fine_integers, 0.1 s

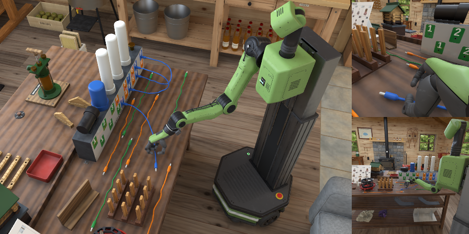R 661 -85 837, 29 42 -86, 90 -43 9, 9, tips 18 30 107, 18 64 108, 7 43 74, -10 40 66. Base. Camera 1006 879 2345, -28 -58 -76, -90 43 0
66073,-8458,83720,-23925,-15480,-7174,892,1751,2980,10652,1762,6408,10754,651,4337,7398,-995,3988,6605,0,0,0

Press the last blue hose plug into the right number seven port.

66623,-7264,82811,-23732,-15382,-6969,888,1745,2997,10651,1754,6382,10750,645,4364,7366,-999,4061,6573,0,0,2
